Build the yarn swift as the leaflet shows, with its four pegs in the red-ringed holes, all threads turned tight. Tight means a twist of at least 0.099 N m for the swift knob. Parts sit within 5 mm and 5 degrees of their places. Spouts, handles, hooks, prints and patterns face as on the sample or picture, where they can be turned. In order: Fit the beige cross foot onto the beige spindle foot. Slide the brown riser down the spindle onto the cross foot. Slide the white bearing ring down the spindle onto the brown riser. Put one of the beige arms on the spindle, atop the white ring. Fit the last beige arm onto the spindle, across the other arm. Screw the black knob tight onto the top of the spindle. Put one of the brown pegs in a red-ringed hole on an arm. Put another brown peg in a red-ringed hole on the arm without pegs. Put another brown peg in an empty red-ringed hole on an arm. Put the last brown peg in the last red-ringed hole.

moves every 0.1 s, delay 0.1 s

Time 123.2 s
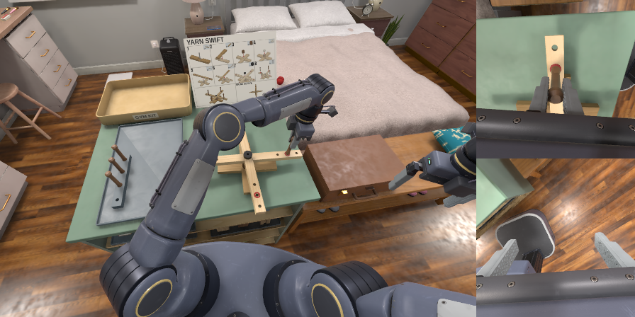C555 R609608300500600500593500463110e582533228 L548639365492600499504499400018e487573323

L498510499
L498509499
L499499499
hold
hold
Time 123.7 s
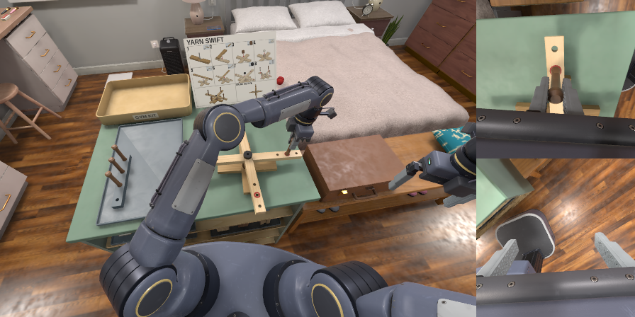C555 R609609300500600500593500463110e582533228 L548640365492600499504499400018e488574323

hold
hold
hold
L497497499500500498500
L496494498501500495500
L495492498501500494500
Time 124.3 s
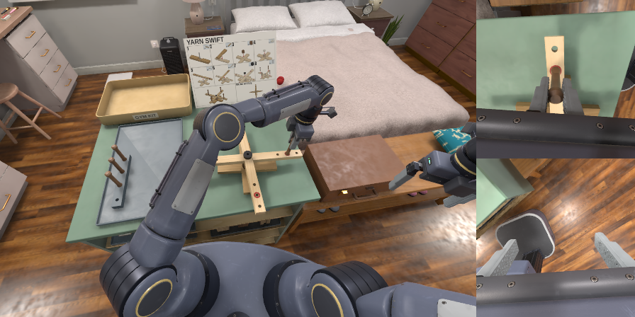C555 R609608300500600500593500463110e582533228 L548639365494600499504499400018e484571324

L495491498501500495520
L496494499500500497500
L498497499
hold
hold
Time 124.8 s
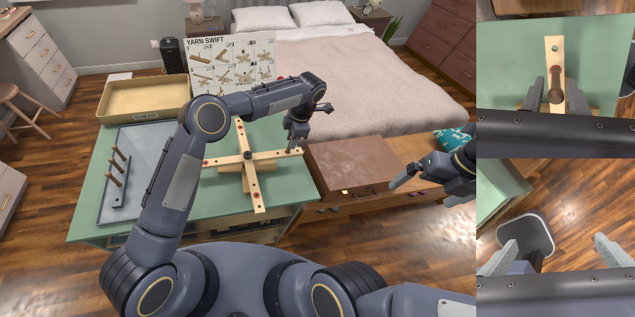C555 R609608300500600500593500463110e582533228 L547637365500600500503500400038e480568324

hold
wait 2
L499493499
L496486498
L485480496500499499500
L470481494
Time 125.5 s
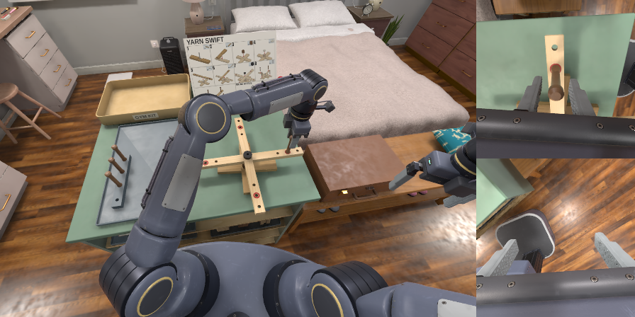C555 R609608300500600500593500463110e582533228 L546633364500600500504500400038e478565323

L455488492500498499500
L448497490500498499500
L445502489500498499500
L444502489500498499500e450481490
L445502489500498499500e453484487
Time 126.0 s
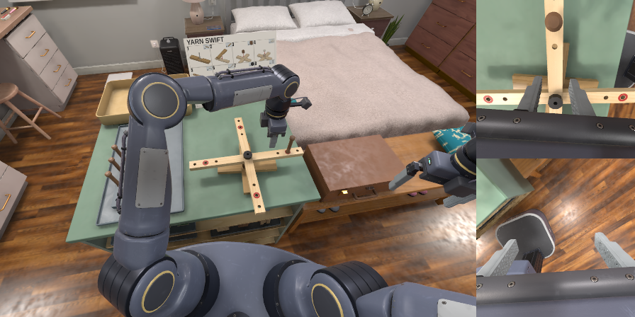C555 R609608300500600500593500463110e582533228 L522630360502600500507500400038e453552319

L443502489500498499500e454485483
L444502488500498500500e458486480
L444502488500498500500
L445503489499498499500
L444503490499498499500
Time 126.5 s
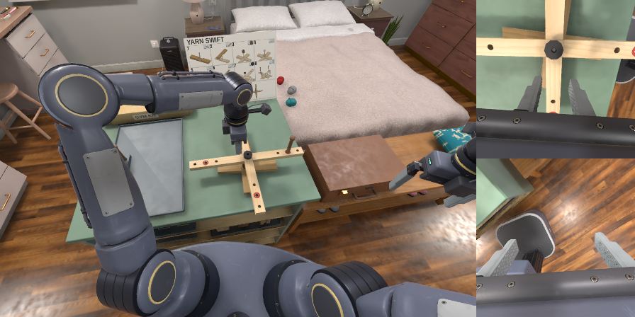C555 R609608300500600500593500463110e582533228 L493631354503600501511500401038e430545308

L444502489500498499500
L444502489
L445502489500498499500
L444503489
L445503489500498499500
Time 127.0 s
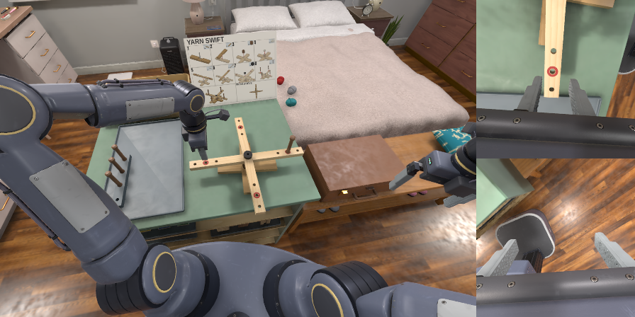C555 R609608300500600500593500463110e582533228 L464633349506600501514500401038e417539291

L446502489500498500500
L446502489500498500500
L445502489500498499500
L444503489500498499500
L445503489500498499500
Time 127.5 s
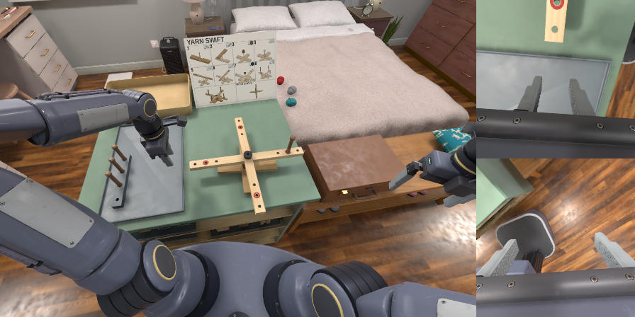C555 R609608300500600500593500463110e582533229 L435634344507600501518500402038e412536278

L444503489500498500500
L446502489501498500500
L446502489501498499500
L446502489500498499500
L450502491500498500500
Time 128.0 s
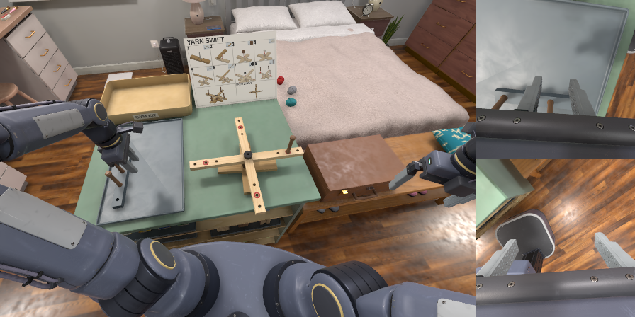C555 R609608300500600500593500463110e582533229 L406636339509600502521500402038e410536272

L455502491500498500500
L467502493
L479501495
L490500498
hold
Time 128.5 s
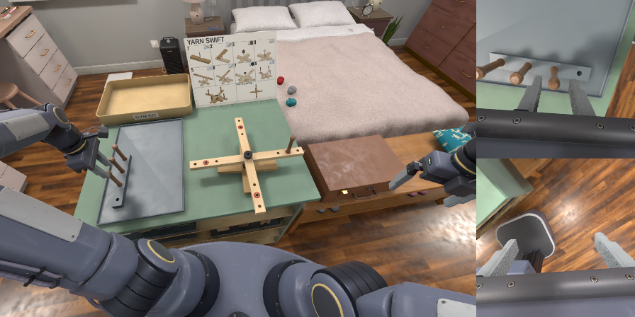C555 R609608300500600500593500463110e582533229 L388637335510600502523500403038e407538272

hold
hold
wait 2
L502499499
hold
hold
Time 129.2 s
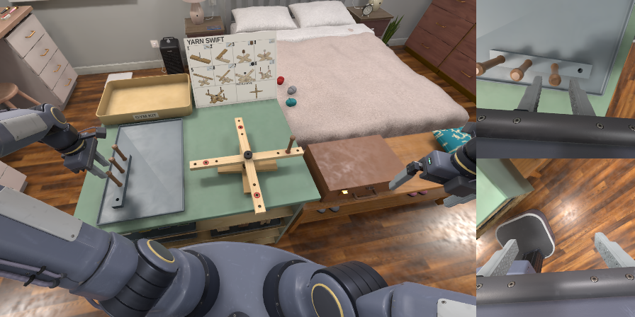C555 R609608300500600500593500463110e582533229 L388637335509600502523500403038e407537272

hold
L500506500
L500513500e492505502
L500521499
L499526499
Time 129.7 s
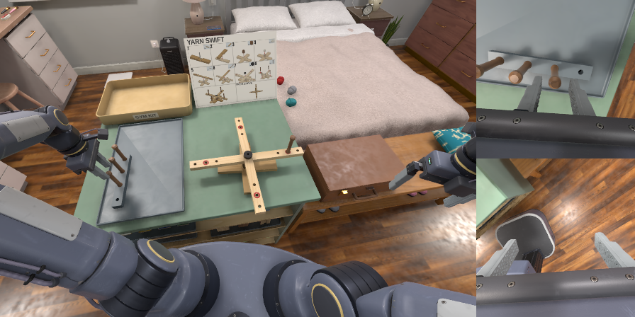C555 R609608300500600500593500463110e582533229 L388641335509600502523500403038e404540274

L500523500
L500516499
L500507499
L500502499
hold
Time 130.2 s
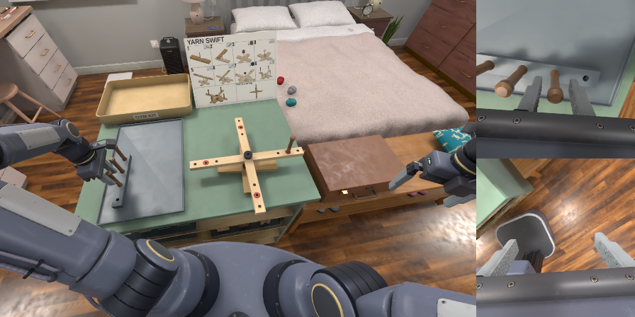C555 R609608300500600500593500463110e582533229 L388650335509600502523500403038e402542276

L500499499500500500462
hold
L500499499
hold
hold
hold
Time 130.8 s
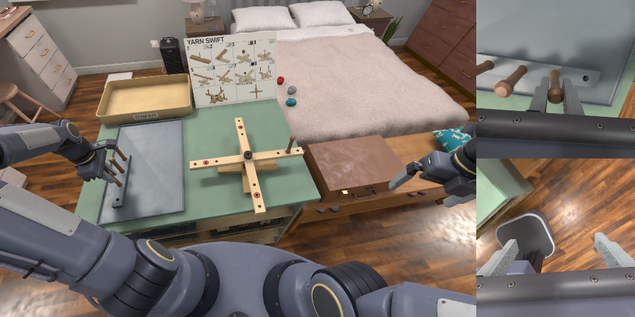C555 R609608300500600500593500463110e582533229 L388650335509600502523500403018e402542276

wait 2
L500493499
L501485500
L508474504
L517469509
L531475516
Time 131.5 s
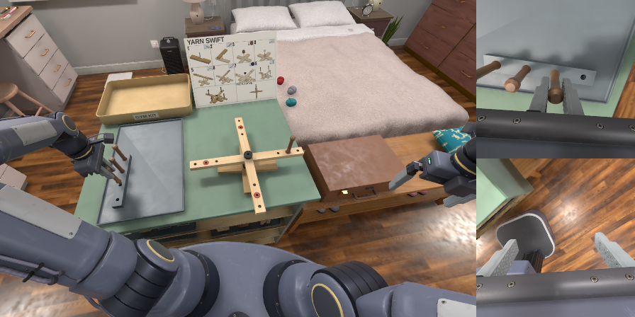C555 R609608300500600500593500463110e582533229 L393639338509600502523500403018e405539274

L543485522
L548492525
L549494526
L548494526
L548493526501500499500
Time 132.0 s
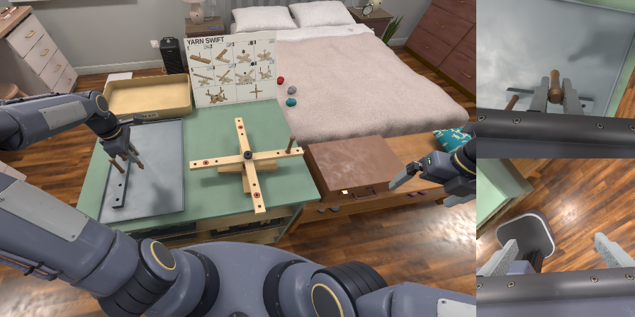C555 R609608300500600500593500463110e582533228 L415635350509600502523500403018e408539281

L548493526
L549493525
L549493525
L548493525
L548493526
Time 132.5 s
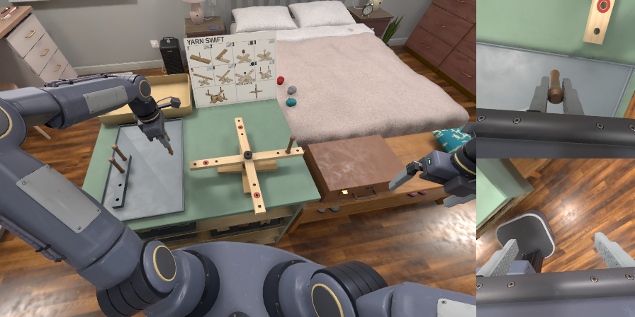C555 R609608300500600500593500463110e582533228 L441632364510599502523500403018e413543294

L547493525
L548493525
L548493525e521515532
L547493525e523516532
L548493526
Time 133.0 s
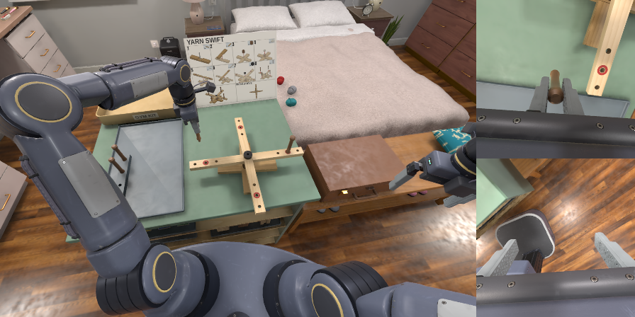C555 R609608300500600500593500463110e582533228 L466628378510599502523500403018e423550311

L548493525
L548493525
L548493525
L547494525
L544498524
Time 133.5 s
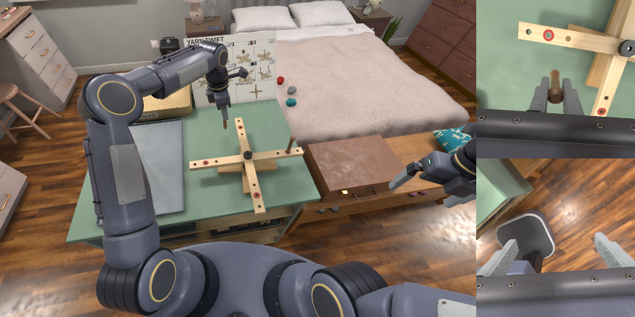C555 R609608300500600500593500463110e582533228 L494625393510599502523500403018e443560325

L536504520
L522509512
L508511504
L500508500
hold
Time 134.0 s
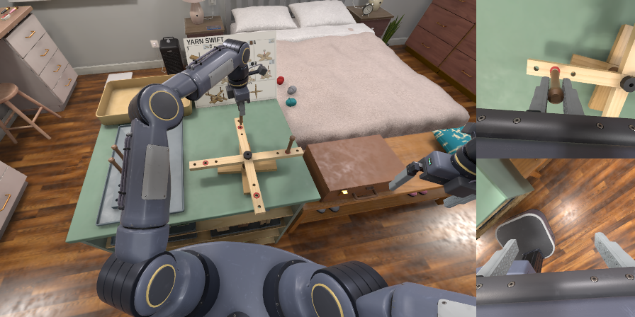C555 R609608300500600500593500463110e582533228 L502629398510599503523500403018e454567330

hold
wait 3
L498499499
hold
L498499499
hold
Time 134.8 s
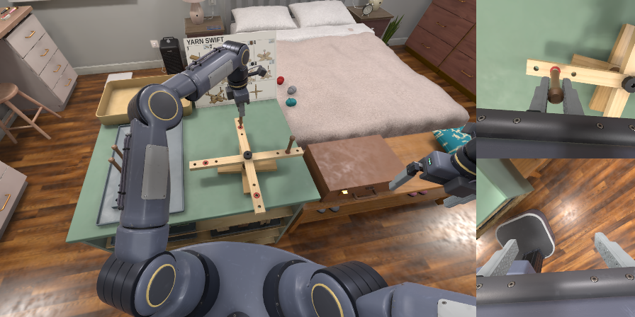C555 R609608300500600500593500463110e582533228 L502630398510599503523500403018e454567330

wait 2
L499503498
L498506497
L498507498
L499506499
L499507501498500499500
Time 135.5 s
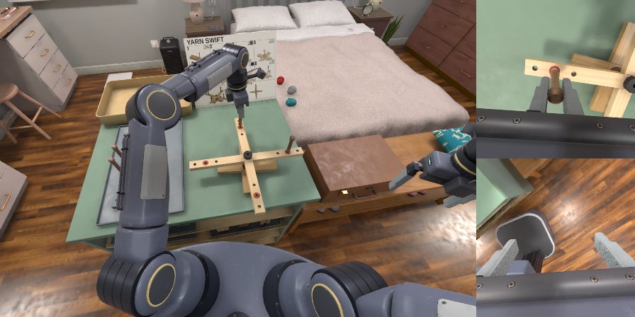C555 R609608300500600500593500463110e582533228 L501633397510599503523500403018e453568330

L499508502496500499500
L499508503495500499500
L499508502495500499500
L499508501
L499508499498500500500
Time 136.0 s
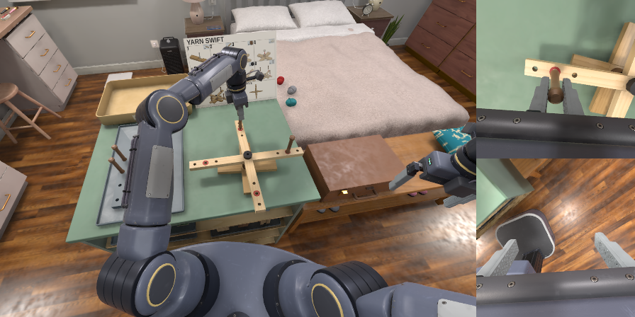C555 R609608300500600500593500463110e582533228 L501637399512599495523492403018e456574333

L499505499
hold
hold
L499503499
L499504499
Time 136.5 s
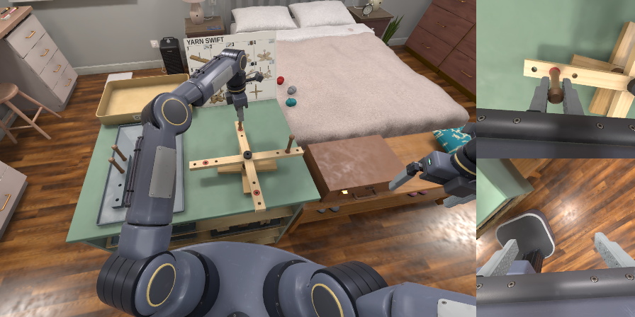C555 R609608300500600500593500463110e582533228 L501638399512599494523491403018e457576334

L499506498
L499508498
L499508498
L499509498
L499509498
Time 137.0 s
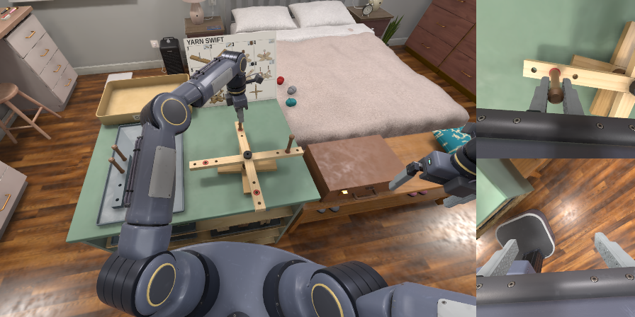C555 R609608300500600500593500463110e582533228 L501640399512599494523492403018e456576334

L499509498
L499509498
L499499499
hold
hold
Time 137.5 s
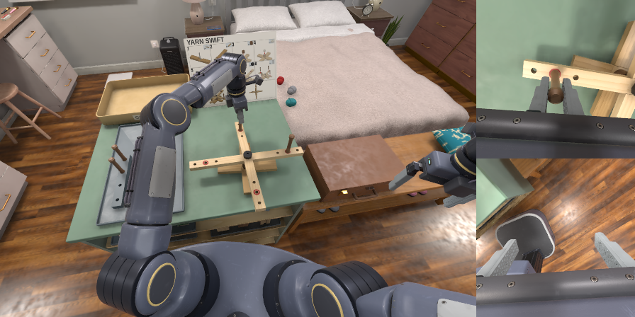C555 R609609300500600500593500463110e582533228 L501640399512599494523491403018e456576334

hold
hold
hold
L499498498503500500500
L499494497505500501500
L499492496506500501500
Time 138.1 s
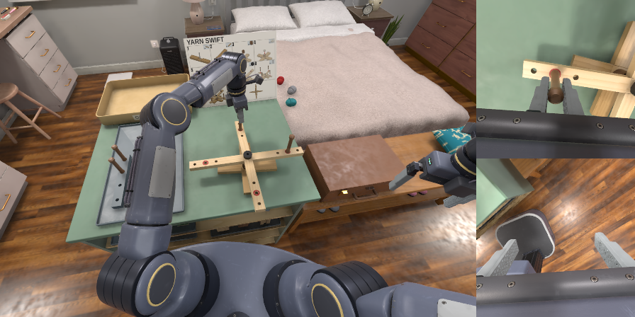C555 R609608300500600500593500463110e582533228 L501639398511599496523494403018e455573333

L499491496506500501520
L499494497
hold
hold
hold
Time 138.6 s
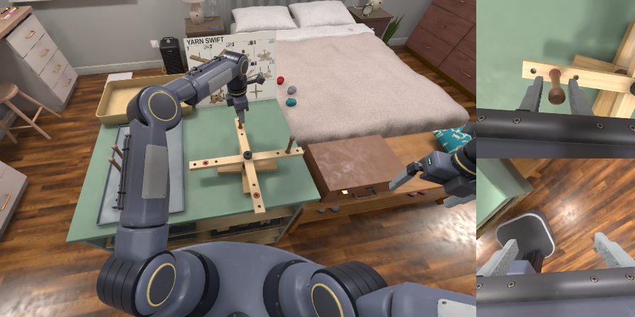C555 R609608300500600500593500463110e582533228 L501637397510599502523500403038e453569331

hold
L499492499
L497486498
L486481493
L472482488
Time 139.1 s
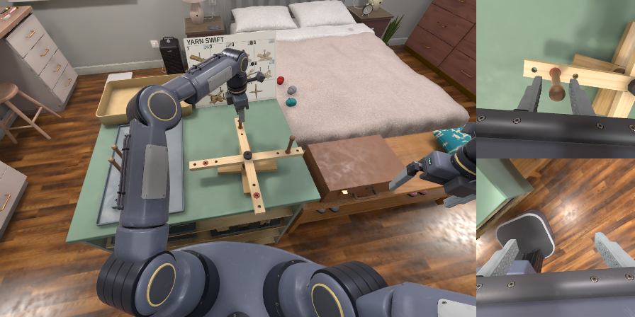C555 R609608300500600500593500463110e582533228 L500633397510599502523500403038e451566329

L459489483500500501500
L451497480
L447502478500500501500
L447503478499500501500
L449503478499500502500
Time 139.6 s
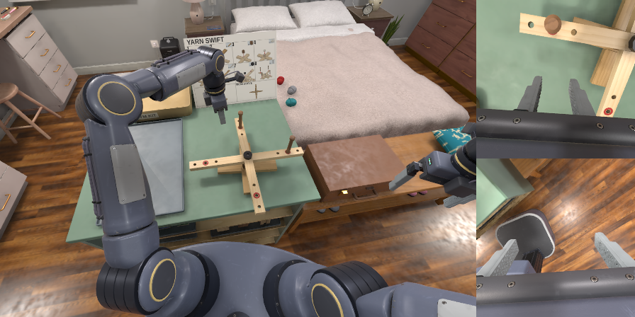C555 R609608300500600500593500463110e582533228 L478630388509600503523501403038e432555319

L448503478
L448503478
L447503478499500501500
L447503478499500502500
L448503479e477493476
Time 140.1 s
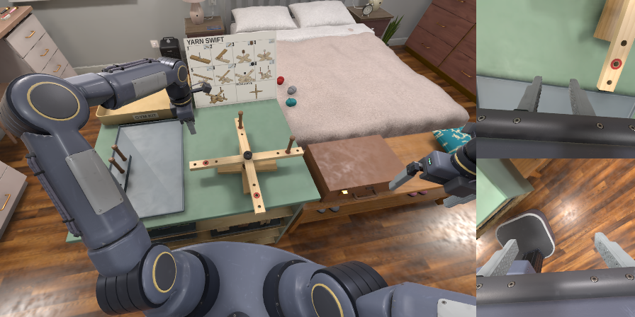C555 R609608300500600500593500463110e582533228 L451632377506600502523500403038e418548306

L448503478500500502500
L448503478
L449503479499500501500
L447503478499500501500
L448503478500500502500
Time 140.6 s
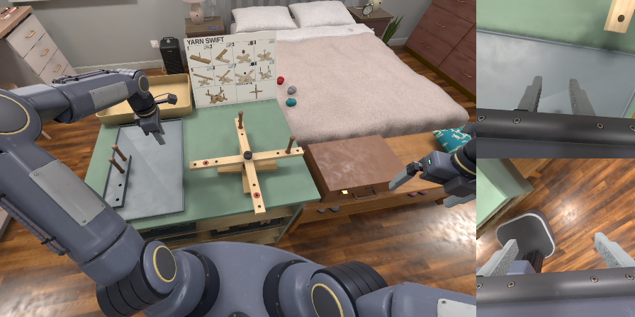C555 R609608300500600500593500463110e582533228 L421634365504600501523500403038e409544293

L448503478500500502500
L448503478
L448503479499500501500
L452503480
L457502481500500502500
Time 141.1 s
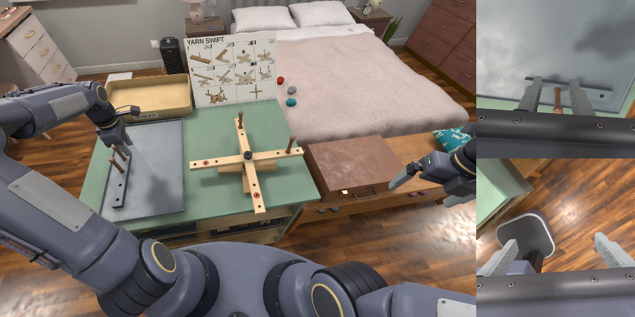C555 R609608300500600500593500463110e582533229 L396636355502600500523500403038e404543284

L469501486
L480501491
L491500496
L497500498
hold
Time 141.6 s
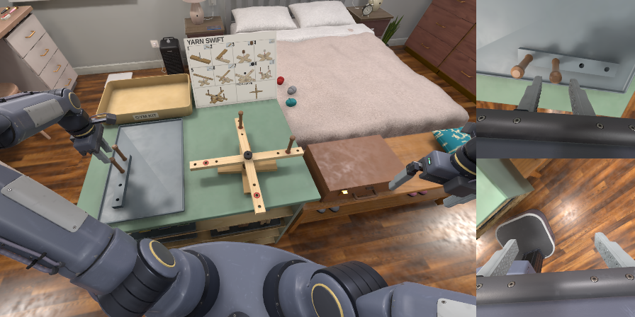C555 R609608300500600500593500463110e582533229 L384637350500600500523500403038e403543282

hold
hold
hold
L502499499
hold
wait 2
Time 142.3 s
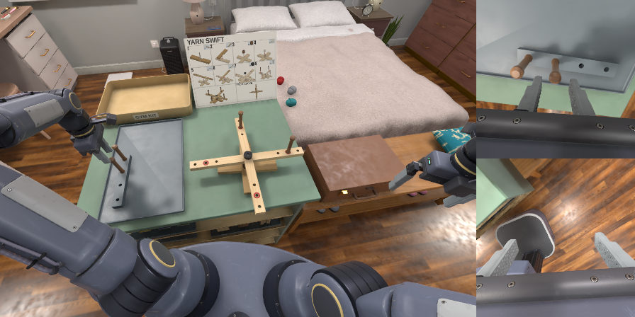C555 R609608300500600500593500463110e582533229 L385637350500600500523500403038e403543282

L500505499
L500512499
L500522499
L500526500
L500523499
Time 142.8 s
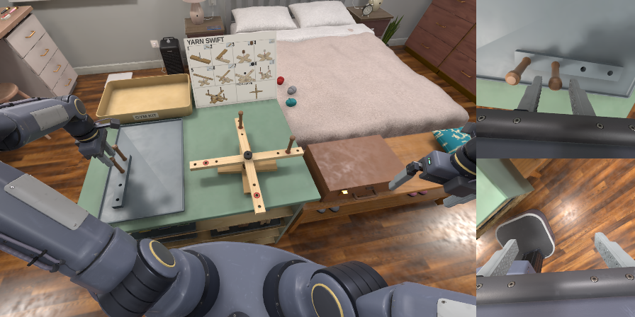C555 R609608300500600500593500463110e582533229 L385645350500600500523500403038e401546285

L500516499
L500508499
hold
hold
L500498499500500500462
hold
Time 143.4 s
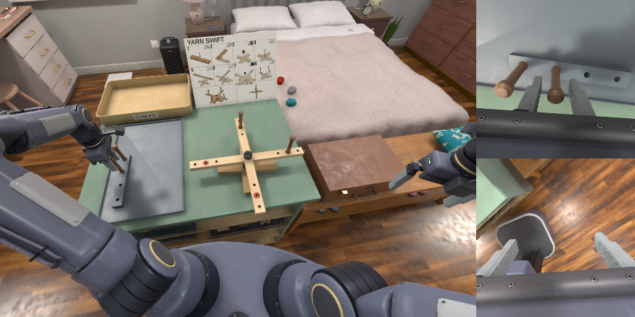C555 R609608300500600500593500463110e582533229 L385650350500600500523500403038e400548287

hold
hold
hold
hold
hold
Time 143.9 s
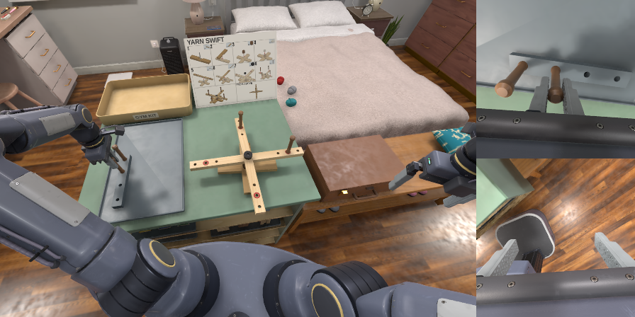C555 R609608300500600500593500463110e582533229 L385650350500600500523500403018e400548287

hold
L500493499
L502484499
L510474497
L521469494
L537475490
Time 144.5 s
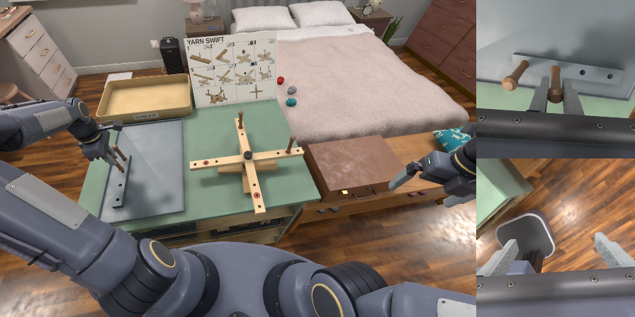C555 R609608300500600500593500463110e582533228 L389640349500600500523500403018e404543283

L549486487
L554492486
L554493486
L555493486
L555493486
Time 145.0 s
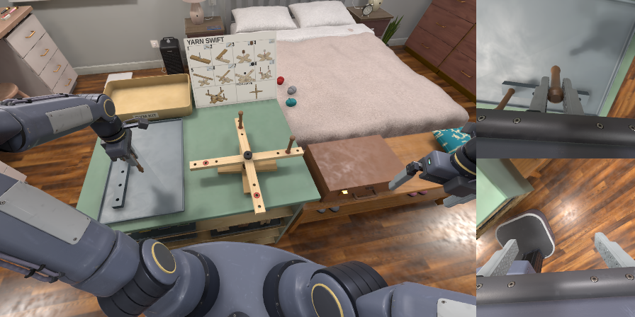C555 R609608300500600500593500463110e582533229 L416635343500600500523500403018e412535276

L555493486
L555493486
L554493486
L554493486e503500504
L554493487
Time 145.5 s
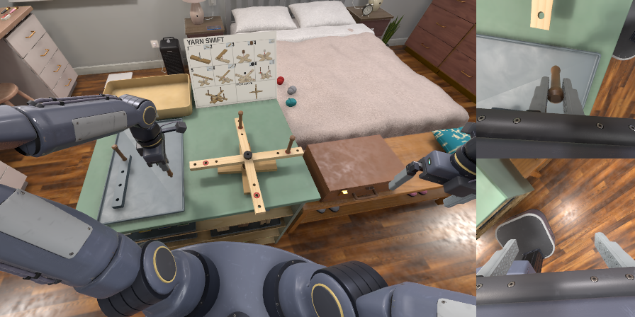C555 R609608300500600500593500463110e582533229 L445632336500600501523501403018e417533275

L553494487
L555493486
L554493486
L554494486
L554494487
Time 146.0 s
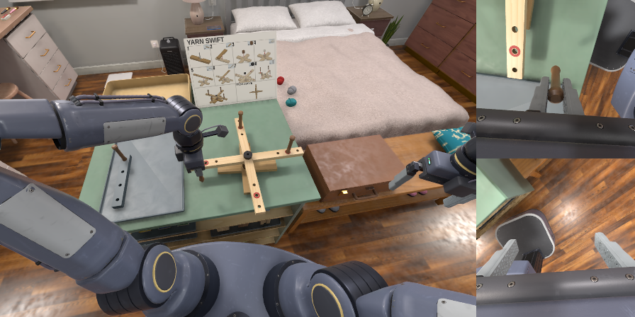C555 R609608300500600500593500463110e582533229 L474628329500600500523500403018e421534283

L554493487
L554493486
L553493486500500500500
L553494486
L549498488
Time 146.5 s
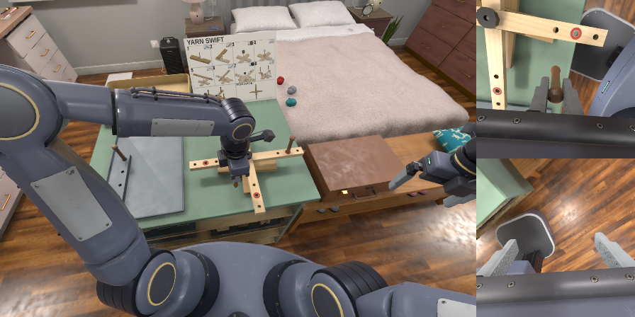C555 R609608300500600500593500463110e582533228 L502625322499600500523500403018e435536297

L542504489
L526509492
L510512496
L501508499
hold
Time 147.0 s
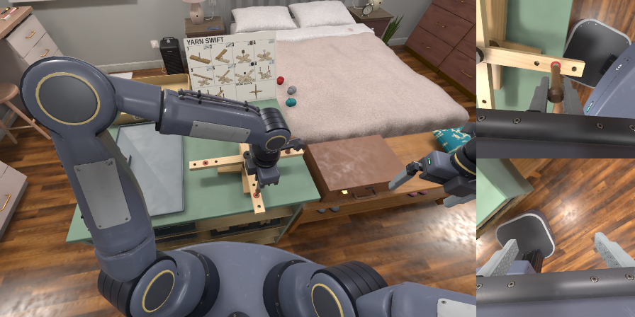C555 R609608300500600500593500463110e582533228 L515629319500600500523500403018e445539304

hold
hold
hold
L498500499
L497500499
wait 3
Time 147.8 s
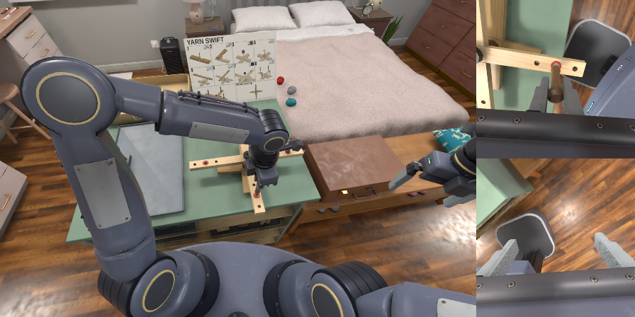C555 R609608300500600500593500463110e582533229 L514629319500600500523500403018e445539304

L499503499
L499507498
L498508498
L499506499
L499506498502500500500
L500507496504500501500
